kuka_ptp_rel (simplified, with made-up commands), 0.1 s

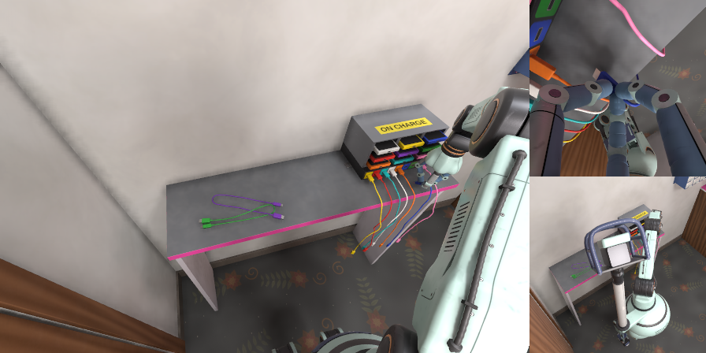R joints 49 49 71 7 55 117, 392 -469 888, 0 1 -100, -99 -17 0, 2, tips 0 -15 144, 6 3 145, -6 3 145. Torso joints 278. Base. Head -15 50. Camera 47 190 1524, 62 -17 -77, -26 -97 0

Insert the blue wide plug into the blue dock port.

GRIP(8.6)
SET_thumb({thumb_x 0.0, thumb_y -2.0, thumb_z 2.0})
SET_index({index_x -1.9, index_y -1.5, index_z -1.6})
SET_middle({middle_x 2.2, middle_y -1.5, middle_z -1.5})
